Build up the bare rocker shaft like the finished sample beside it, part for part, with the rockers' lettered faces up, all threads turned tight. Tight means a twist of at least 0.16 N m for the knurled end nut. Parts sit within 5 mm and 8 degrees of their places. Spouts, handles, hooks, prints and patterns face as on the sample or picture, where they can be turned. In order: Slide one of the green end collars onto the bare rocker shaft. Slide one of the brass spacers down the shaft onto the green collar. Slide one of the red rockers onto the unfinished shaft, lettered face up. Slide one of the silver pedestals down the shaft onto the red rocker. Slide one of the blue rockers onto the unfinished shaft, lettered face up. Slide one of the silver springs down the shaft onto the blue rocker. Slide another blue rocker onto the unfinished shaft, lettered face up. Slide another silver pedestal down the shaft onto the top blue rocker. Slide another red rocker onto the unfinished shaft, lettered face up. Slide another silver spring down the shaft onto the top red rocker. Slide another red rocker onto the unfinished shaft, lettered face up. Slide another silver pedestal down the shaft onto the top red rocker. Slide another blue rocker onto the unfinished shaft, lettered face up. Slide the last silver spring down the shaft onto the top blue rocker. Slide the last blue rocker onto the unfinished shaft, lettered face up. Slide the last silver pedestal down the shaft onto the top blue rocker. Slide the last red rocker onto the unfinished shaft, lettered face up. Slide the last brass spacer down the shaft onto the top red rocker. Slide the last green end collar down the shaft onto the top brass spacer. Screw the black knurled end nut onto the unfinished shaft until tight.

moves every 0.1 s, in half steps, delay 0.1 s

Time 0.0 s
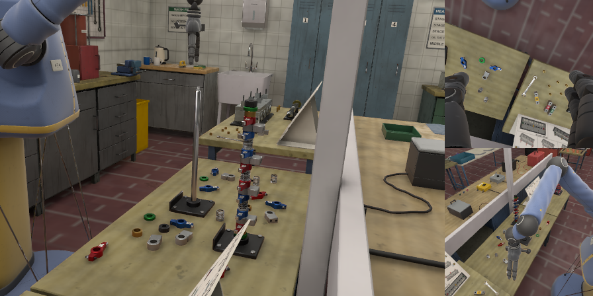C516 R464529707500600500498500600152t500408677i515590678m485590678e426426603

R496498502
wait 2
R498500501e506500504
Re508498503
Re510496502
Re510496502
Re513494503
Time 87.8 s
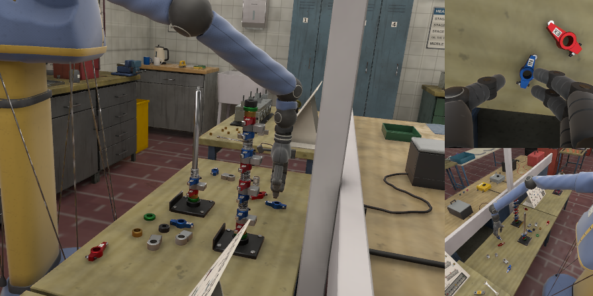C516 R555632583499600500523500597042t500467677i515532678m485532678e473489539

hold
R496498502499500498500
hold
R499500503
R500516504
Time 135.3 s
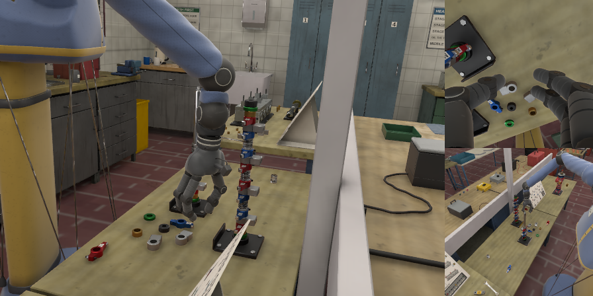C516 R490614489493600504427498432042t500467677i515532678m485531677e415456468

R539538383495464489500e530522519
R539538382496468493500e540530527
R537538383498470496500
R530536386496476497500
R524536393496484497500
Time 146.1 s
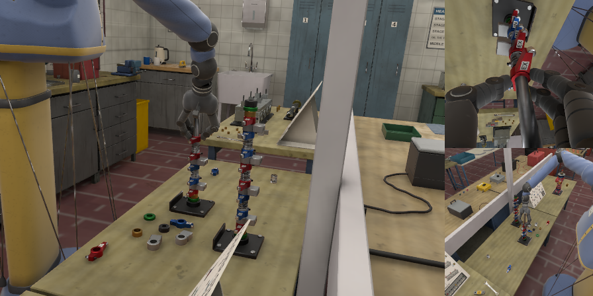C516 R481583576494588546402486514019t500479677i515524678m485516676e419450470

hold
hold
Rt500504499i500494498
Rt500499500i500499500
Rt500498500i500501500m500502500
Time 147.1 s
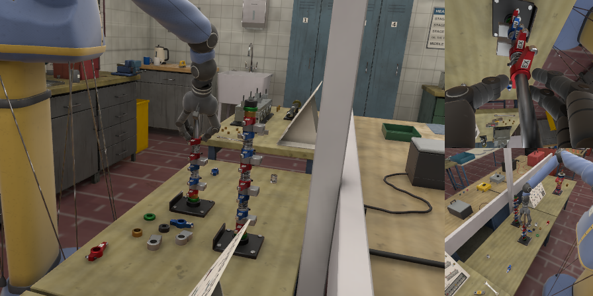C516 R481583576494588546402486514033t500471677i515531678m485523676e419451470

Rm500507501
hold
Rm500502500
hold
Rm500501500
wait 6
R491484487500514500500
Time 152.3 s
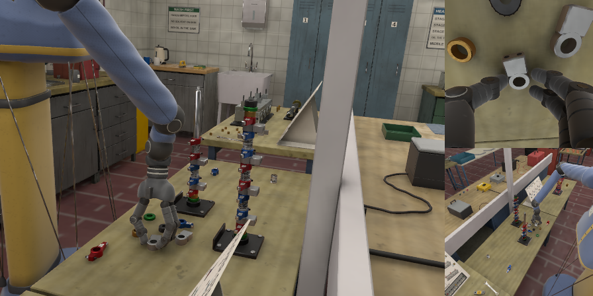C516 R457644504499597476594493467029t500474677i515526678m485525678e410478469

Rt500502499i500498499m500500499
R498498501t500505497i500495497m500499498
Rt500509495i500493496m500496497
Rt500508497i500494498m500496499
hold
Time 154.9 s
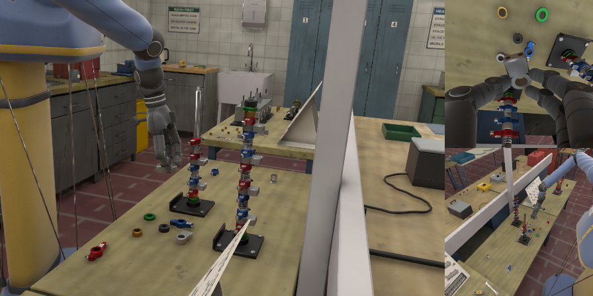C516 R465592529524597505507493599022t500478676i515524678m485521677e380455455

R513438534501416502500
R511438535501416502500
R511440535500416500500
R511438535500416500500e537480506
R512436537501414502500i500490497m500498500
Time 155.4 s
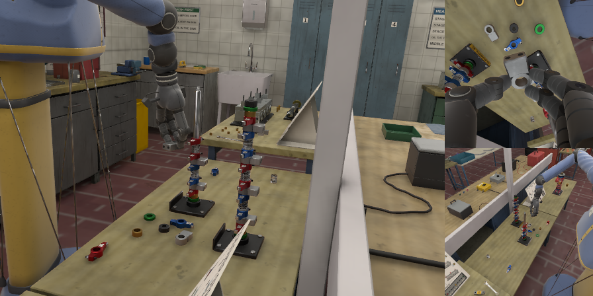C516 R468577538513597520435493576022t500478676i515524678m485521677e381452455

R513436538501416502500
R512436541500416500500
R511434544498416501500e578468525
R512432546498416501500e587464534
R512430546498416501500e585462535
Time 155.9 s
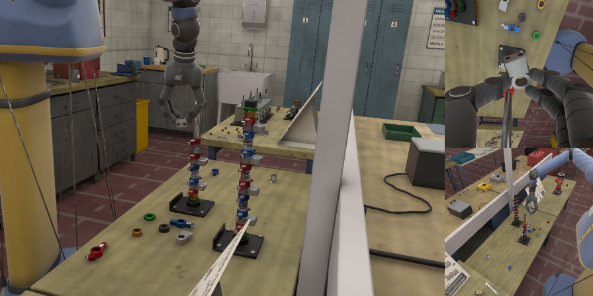C516 R471560548495597524401493508022t500478676i515524678m485521677e397445460

R511428548501416502500e586458541
R511426553501416502500e590448549
R513424556498420501500
R511426557498426501500
R508438552498442501500e570444554
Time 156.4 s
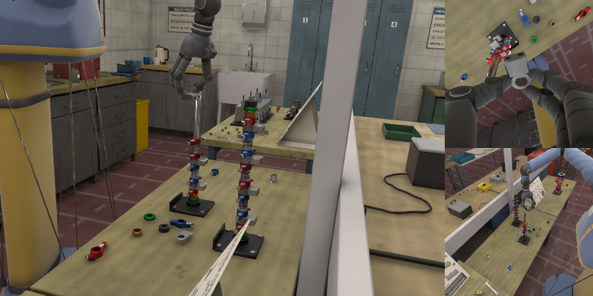C516 R474542560480597514423493437022t500478676i515524678m485521677e420432471

R504456543500460500500e547440543
R501476524500478500500e523460524
hold
hold
hold
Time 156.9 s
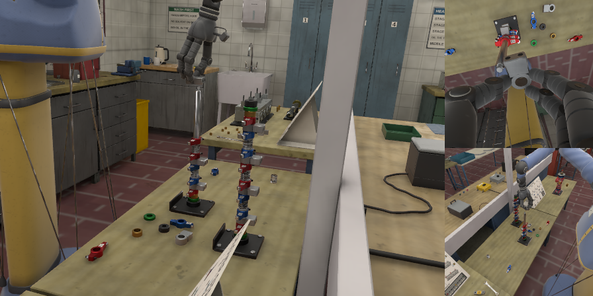C516 R475532568477597506447493415022t500478676i515524678m485521677e431421481

hold
hold
R496496506
R496496506
hold
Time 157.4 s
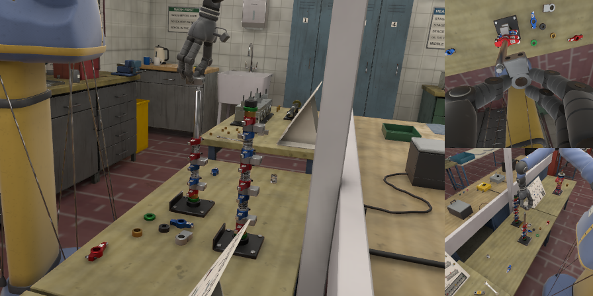C516 R475533568477597506447493415022t500478676i515524678m485521677e431421481

hold
hold
R505498513
R512498523e518484518
R517498534
R519498537
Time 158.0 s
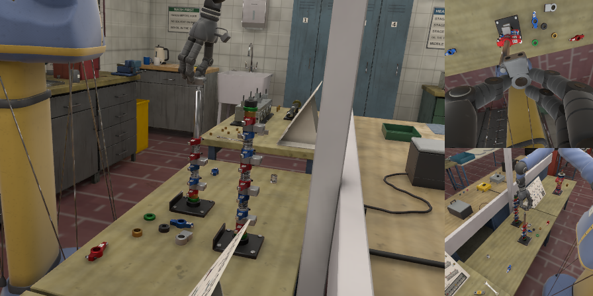C516 R477533570477597506447493415022t500478676i515524678m485521677e433420483

R515500530
R509502518
R501508506
R496512502
R496518502
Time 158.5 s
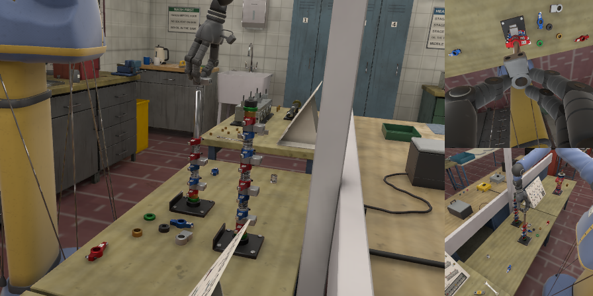C516 R480534576477597506447493415022t500478676i515524678m485521677e439419488

R497522504
R498524505
R497526504
R496534502
R498542501501502502500e507522501
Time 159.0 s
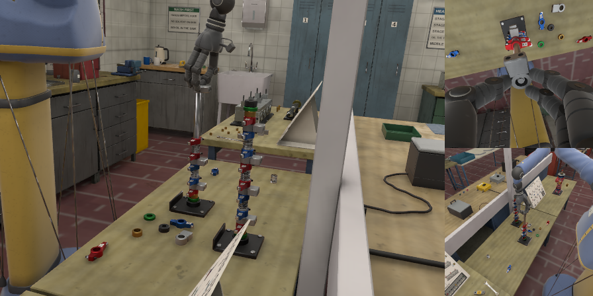C516 R480540576477597506447493415022t500478676i515524678m485521677e440423488

R501550502505502513500e523530515
R501556502508500525500e536536527
R503558501509500531500
R501556502507500528500
R499550503504500516500
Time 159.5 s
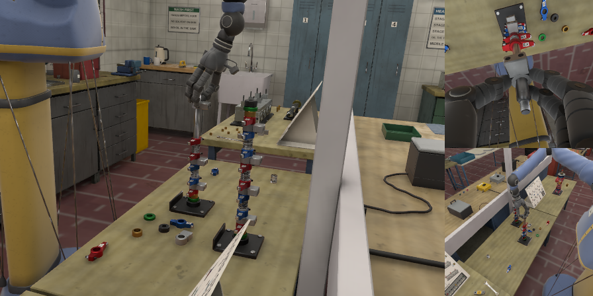C516 R481555576462592510448488415022t500478676i515524678m485520677e448430493

R496546502503500505500
R494554501t500508497m500497498
R495564503
R496564502e516532514
R496552502e512528514
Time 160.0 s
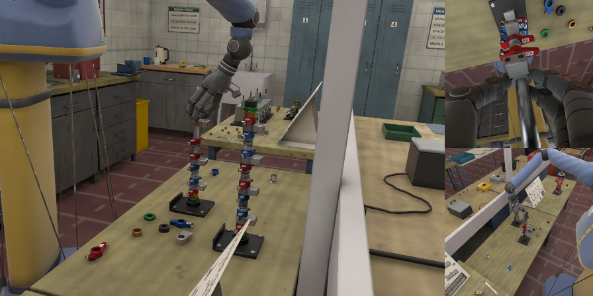C516 R481568576455588513449486415021t500478676i515524678m485518676e453440497

R495534503
R495516503
hold
hold
hold
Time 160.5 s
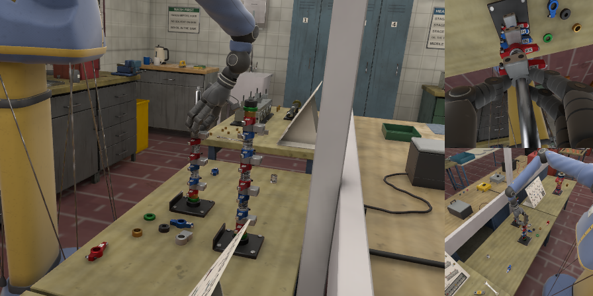C516 R481578576455588513449486415021t500478676i515524678m485518676e455443499

R497498504
Rt500506498i500492497m500499500
R497498504t500502499i500497499m500499500
Rt500499500i500501500m500501500
Rt500498500i500502500m500502500
Rt500497500i500503500m500504500
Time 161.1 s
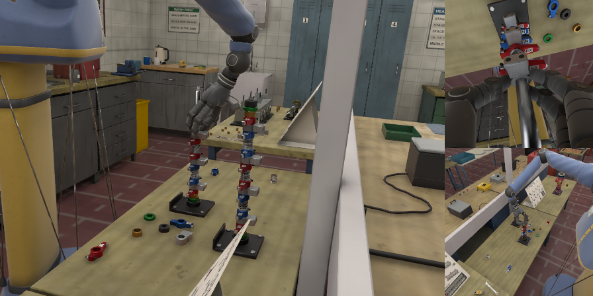C516 R481579576455588513449486415023t500477676i515525678m485518676e455444499

Rt500496500i500504500m500505500
R499496503498500501500t500490500i500509500m500510501
Ri500506500m500510502
Ri500503500m500508502
Rm500505501
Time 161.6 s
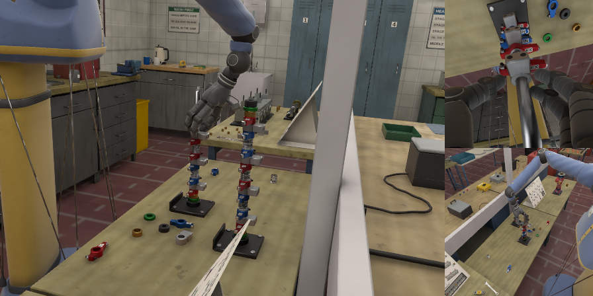C516 R481578576455588512449486415043t500466676i515534678m485530677e455444500

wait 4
R498498501
hold
hold
hold
R511480490499500498500
R527462477500504496500
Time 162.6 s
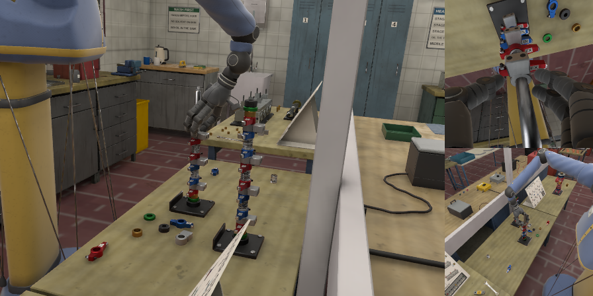C516 R481579576455588512449486415045t500465676i515534678m485533678e455444500

R548448462499524494500
R562450455496548493500
R575468475494564492500
R578492512493572490500e476520474
R562516551491576491500t500503500i500498500m500498500e487536484
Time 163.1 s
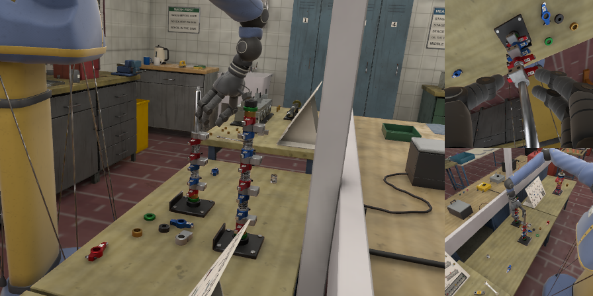C516 R496569568465591522426487434046t500465676i515534678m485533678e447441491

R541532576491578491500t500502500e490546485
R523540585489580492500t500503500i500497500m500497500e492552493
R510538582489580492500t500500501i500499500m500499500e498552496
R504538583490580494500t500499500e505548506
R501540582491580496500t500499500m500501500e520550521
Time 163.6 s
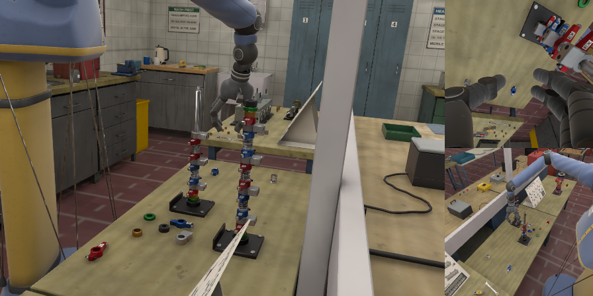C516 R507577585490595529401489500040t500468676i515531678m485531678e445451489

R499538581490580498500e531546534
R496540581488580499500e541544546
R495540579489580501500e551542561
R495538579490580503500
R494538577491580505500
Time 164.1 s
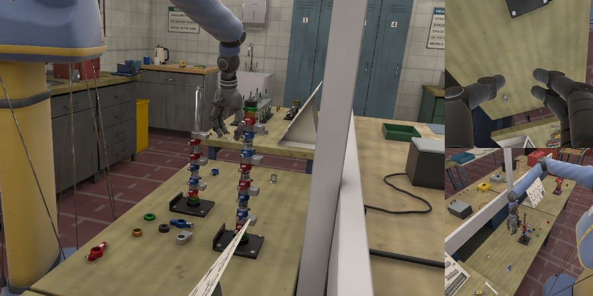C516 R509587603508597521422493562042t500467677i515531678m485531678e455462500

R493538575492580506500
R492538576493580508500
R492540576495582507500e552546597
R491542574495580507500
R491542574497580508500
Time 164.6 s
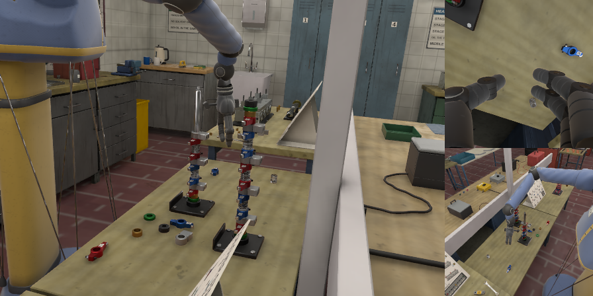C516 R508599624511599505492496600042t500467677i515531678m485531678e470474523

R491542574500580509500
R488544573500580509500e520558584
R486546574502580508500e524534587
R484550578501580506500e519530582
R483556581503580505500e507552575
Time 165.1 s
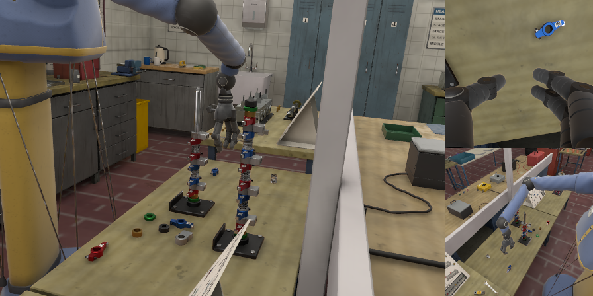C516 R505611643503600499561499579042t500467677i515531678m485532678e477487547

R478560581504578503500e493572566
R476562577503572501500e486576561
R473564570502566499500e483574560
R475558553501552497500e482562545
R481546532501536497500
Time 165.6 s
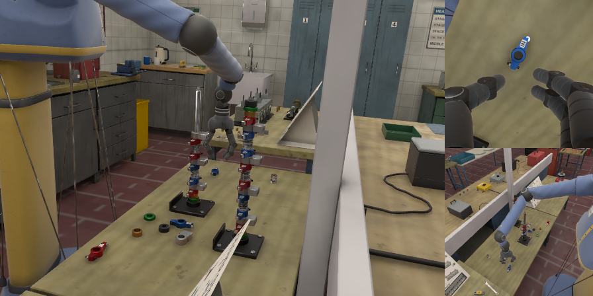C516 R500628664499600500598501522042t500467677i515531678m485532678e476504566

R489524514501518497500
R495508503
hold
hold
R499516503
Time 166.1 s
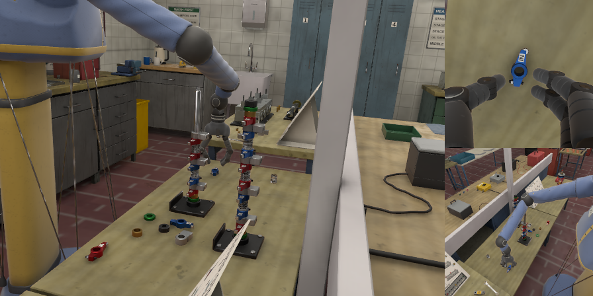C516 R497635668500600500600500505042t500467677i515531678m485532678e474510569

R500536500
R498542501
R498534501
R496524502
R498514501
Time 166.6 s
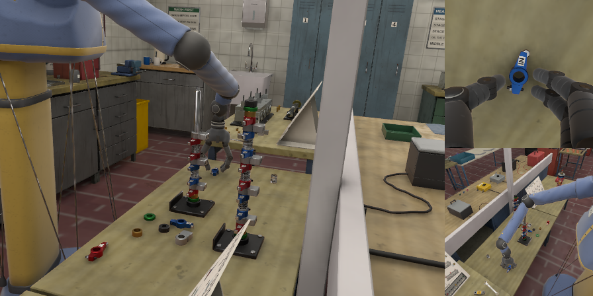C516 R498642668500600500600500505042t500467677i515531678m485532678e472515571

R498506501
hold
hold
Rt500504500i500496500m500496500
Rt500512500i500488500m500488500
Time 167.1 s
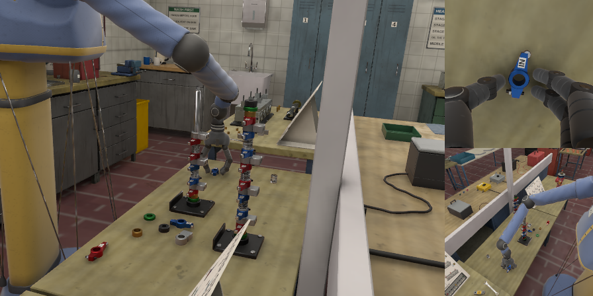C516 R498645668500600500600500505042t500467677i515531678m485531678e471516572

Rt500512500
Rt500512500i500488500m500488500
Rt500501499i500499499m500500499
R498498501t500504498i500496498m500500499
Rt500508496i500493496m500498498
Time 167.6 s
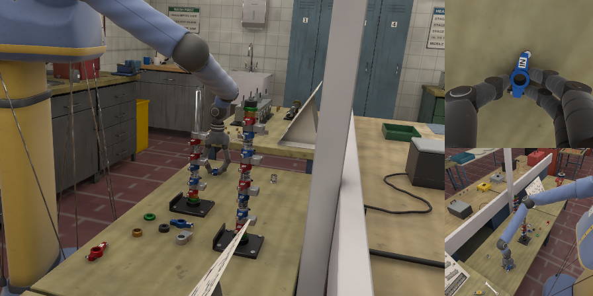C516 R497645668500600500600500505023t500476678i515523679m485520678e471516571

Ri500492497m500496498
Rt500509497i500490497m500495499
hold
hold
R498488501
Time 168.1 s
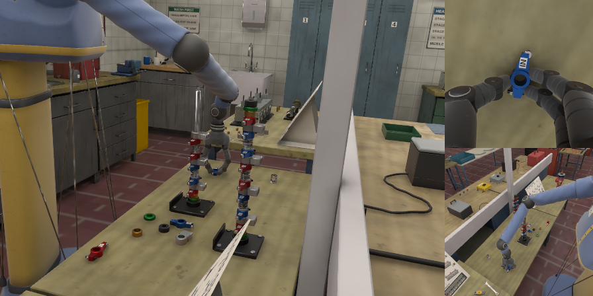C516 R497645668500600500600500505021t500477676i515524678m485519677e471516571

R498480501500498500500e509486500
R498464492500494500500
R495448482498488501500
R491428464498472501500
R488414450500456500500
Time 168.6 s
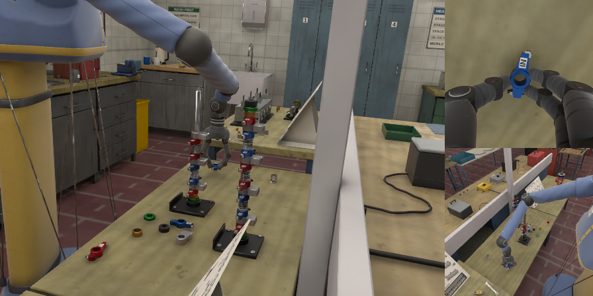C516 R497638666500600500600500510021t500477676i515523678m485519677e473511568

R488404437500444500500e516420427
R485402436499438503500
R485404436499432503500
R483408437499430503500
R484408438499428503500e501420436
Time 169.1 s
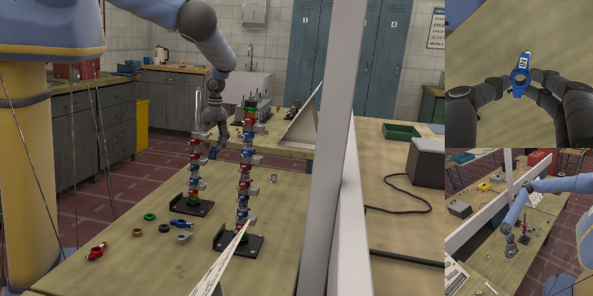C516 R493612648501600500578499562021t500477676i515523678m485519677e476492550

R485408440498426501500e499418440
R484410443498426501500e493424443
R484412443499424503500e488426441
R485412445499424503500e484428443
R486412446498424501500e482428442
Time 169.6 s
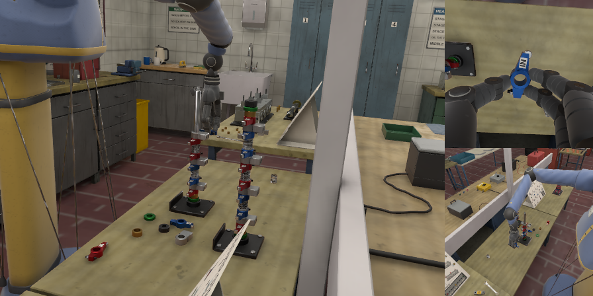C516 R490589632501600501522499598021t500477676i515523678m485519677e475472533

R485410449498424501500e480430447
R485412449499426503500e475434447
R485408449499426503500e472430445
R484408447498426501500e466432443
R485404445498426501500e460432439
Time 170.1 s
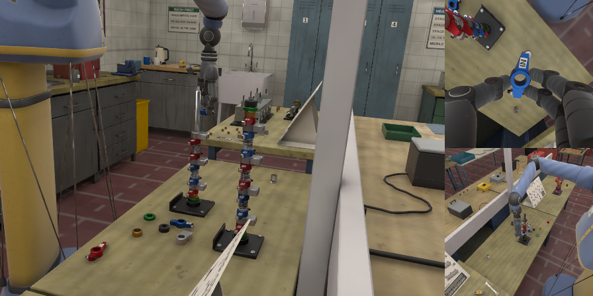C516 R486569619500600501461500592021t500477676i515523678m485519677e469453518

R486402442498428501500e454432436
R484408438499432503500e448442437
R486408433499434503500e440448432
R488414428498438501500e434452428
R489426425498446501500e432460432
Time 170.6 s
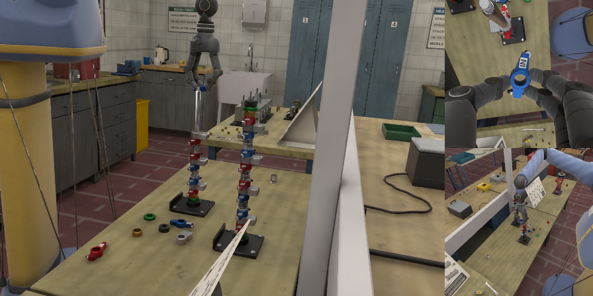C516 R483544602500600501413500549021t500477676i515523678m485519677e456436501

R488450432498460501500e436458445
R489472447498474501500e451462460
R493486472498486501500e471476479
Re488492490
hold
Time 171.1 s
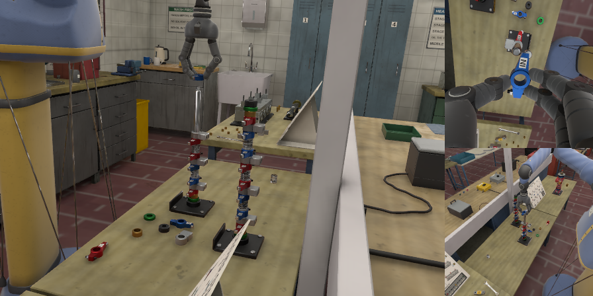C516 R480533586500600500402500518021t500477676i515523678m485519677e442425489

hold
R497498490e486486489
R496498475e474470484
R499498462500498500500e466472477
R500500460e462488470
